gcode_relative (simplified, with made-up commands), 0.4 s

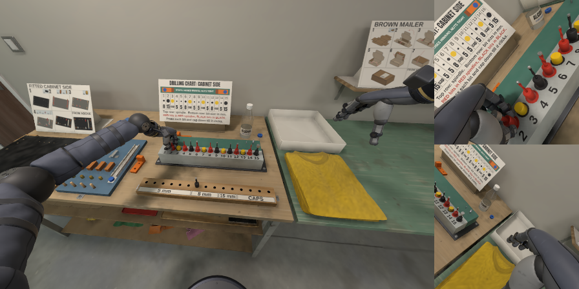R 477 -400 337, 0 0 -100, 98 17 0, 96, tips 15 -12 123, 21 106 124, 4 106 125, -13 107 122, -28 104 102. L 674 220 92, 1 0 -100, -89 46 -1, 8, tips 16 -33 124, 23 -58 126, 3 -55 125, -13 -50 122, -27 -53 109. Base. Camera 130 -1 580, 75 0 -66, -1 -100 0

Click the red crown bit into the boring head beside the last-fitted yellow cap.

T2 G91 G1 X0.3 Y-0.1 Z11.5 A0.0 B0.0 C0.0 S0.0
